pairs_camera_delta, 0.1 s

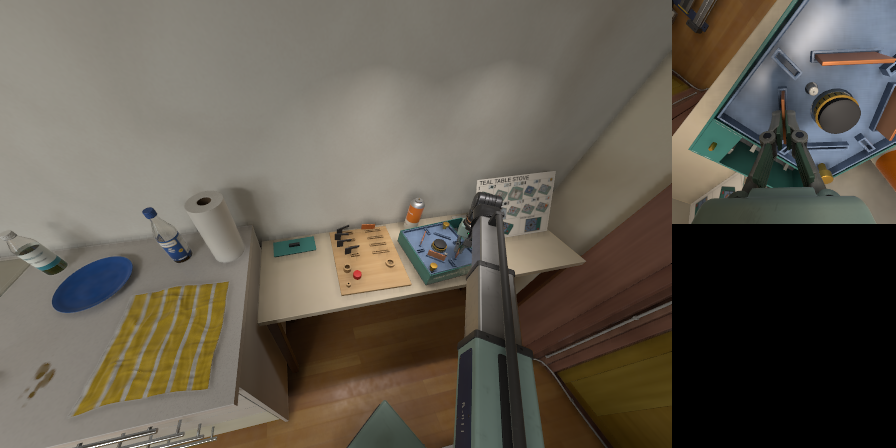R 492 98 895, -1 72 69, -87 -35 35, 3. Base. Camera 789, 0 -72 -70

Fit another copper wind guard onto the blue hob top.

position x=+0 y=+0 z=+0 rotation rx=+0.2 ry=+0.1 rz=-0.1 grip=-3 | base forward=+0 left=+0 turn_left=+0.0
